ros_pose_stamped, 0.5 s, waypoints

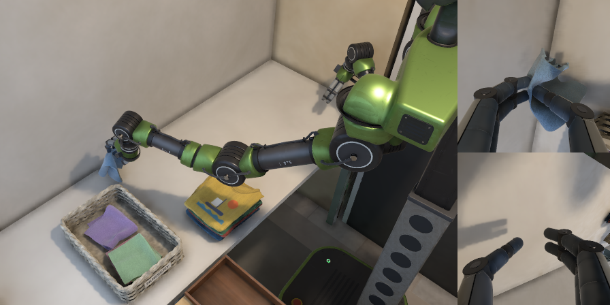R 429 -373 937, 22 48 -85, -25 87 43, 30, tips 0 -24 146, 12 23 147, -12 23 147. L 832 410 967, 77 -3 -64, -64 2 -77, 1, tips 0 7 141, 12 -12 146, -12 -12 146. Base. Camera -140 978 2050, 44 -54 -72, -77 -64 1
right_pose: {position: {x: 0.4289, y: -0.3733, z: 0.9370}, orientation: {x: -0.097, y: 0.956, z: 0.239, w: 0.142}}
right_gripper: {position: 0.0298}
right_thumb: {thumb_x: 0.0000, thumb_y: -0.0241, thumb_z: 0.1457}
right_index: {index_x: 0.0115, index_y: 0.0228, index_z: 0.1465}
right_middle: {middle_x: -0.0115, middle_y: 0.0229, middle_z: 0.1467}
left_pose: {position: {x: 0.8317, y: 0.4103, z: 0.9668}, orientation: {x: -0.629, y: 0.650, z: -0.309, w: 0.293}}
left_gripper: {position: 0.0014}
left_thumb: {thumb_x: 0.0000, thumb_y: 0.0067, thumb_z: 0.1411}
left_index: {index_x: 0.0115, index_y: -0.0117, index_z: 0.1457}
left_middle: {middle_x: -0.0115, middle_y: -0.0120, middle_z: 0.1460}
base: {forward: 0.0000, left: 0.0000, turn_left: 0.000}

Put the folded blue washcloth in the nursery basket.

right_pose: {position: {x: 0.4289, y: -0.3730, z: 0.9370}, orientation: {x: -0.097, y: 0.956, z: 0.239, w: 0.141}}
right_gripper: {position: 0.0299}
right_index: {index_x: 0.0115, index_y: 0.0229, index_z: 0.1465}
right_middle: {middle_x: -0.0115, middle_y: 0.0234, middle_z: 0.1467}
left_pose: {position: {x: 0.8252, y: 0.5585, z: 0.9649}, orientation: {x: -0.593, y: 0.637, z: -0.361, w: 0.335}}
left_gripper: {position: 0.0000}
left_thumb: {thumb_x: 0.0000, thumb_y: -0.0151, thumb_z: 0.1282}
left_index: {index_x: 0.0115, index_y: 0.0103, index_z: 0.1346}
left_middle: {middle_x: -0.0115, middle_y: 0.0100, middle_z: 0.1349}
base: {forward: 0.0000, left: -0.0001, turn_left: 0.000}
